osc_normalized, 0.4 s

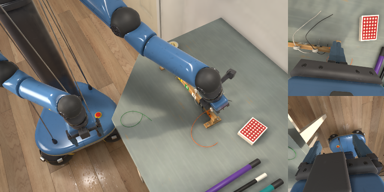R 515 100 806, 0 0 -100, 0 -100 0, 94. L 652 576 881, -3 34 -94, 100 8 0, 0. Camera 1013 194 1676, -55 17 -82, 40 91 -8

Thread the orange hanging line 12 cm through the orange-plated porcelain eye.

[0.000, 0.000, 0.000, 0.000, 0.000, 0.000, -1.00, -0.045, 0.182, -0.015, 0.064, -0.085, 0.002, 1.00]
